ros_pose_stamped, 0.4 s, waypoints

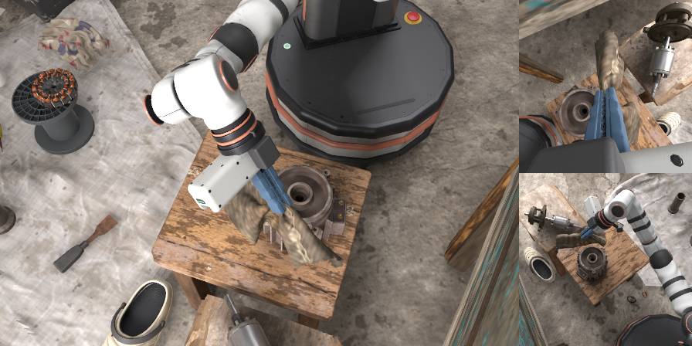R 532 -376 609, 54 32 -78, 60 -80 9, 3. Camera 857 -475 1314, -47 10 -88, 26 97 -3
pose: {position: {x: 0.5324, y: -0.3762, z: 0.6092}, orientation: {x: -0.891, y: -0.311, z: -0.325, w: 0.065}}
gripper: {position: 0.0029}

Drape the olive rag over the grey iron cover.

pose: {position: {x: 0.4858, y: -0.3376, z: 0.6497}, orientation: {x: -0.901, y: -0.263, z: -0.333, w: 0.093}}
gripper: {position: 0.0004}
